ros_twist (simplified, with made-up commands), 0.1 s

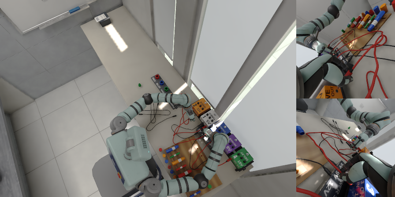R 622 -114 98, -1 1 -100, -1 100 1, 4, tips 13 31 104, 18 45 105, 3 49 105. L 608 46 98, 13 -1 -99, 5 100 0, 8, tips 12 -28 104, 18 -48 105, 3 -48 105. Base. Camera 186 -268 1509, 15 40 -90, 86 -50 -8

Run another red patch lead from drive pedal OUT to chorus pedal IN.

right_twist: {linear: {x: 0.030, y: -0.006, z: -0.001}, angular: {x: 0.00, y: 0.00, z: 0.00}}
right_gripper: {position: 0.000}
right_thumb: {thumb_x: 0.007, thumb_y: 0.043, thumb_z: -0.042}
right_index: {index_x: -0.001, index_y: -0.030, index_z: -0.024}
right_middle: {middle_x: 0.001, middle_y: -0.015, middle_z: -0.011}
left_twist: {linear: {x: -0.005, y: 0.002, z: 0.003}, angular: {x: 0.00, y: 0.00, z: 0.00}}
left_gripper: {position: 0.000}
left_thumb: {thumb_x: 0.000, thumb_y: 0.000, thumb_z: 0.000}
left_index: {index_x: 0.000, index_y: 0.000, index_z: 0.000}
left_middle: {middle_x: 0.000, middle_y: 0.000, middle_z: 0.000}
cmd_vel: {linear: {x: 0.000, y: 0.000}, angular: {z: 0.00}}
